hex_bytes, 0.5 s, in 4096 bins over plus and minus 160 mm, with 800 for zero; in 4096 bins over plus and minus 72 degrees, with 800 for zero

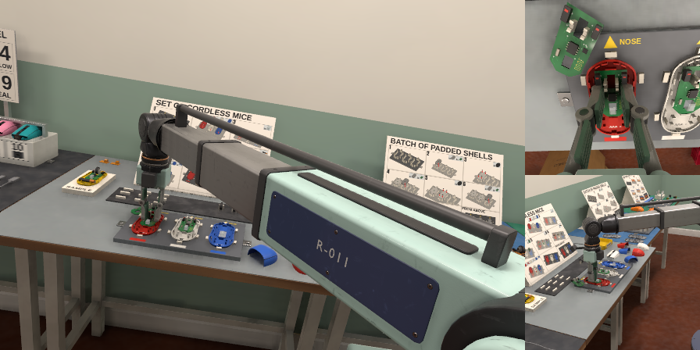R -218 442 839, 0 100 0, 100 0 -3, 20. Camera 1275, 5 33 94, 99 -16 0

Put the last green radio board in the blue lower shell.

8557DA644800801855B7F
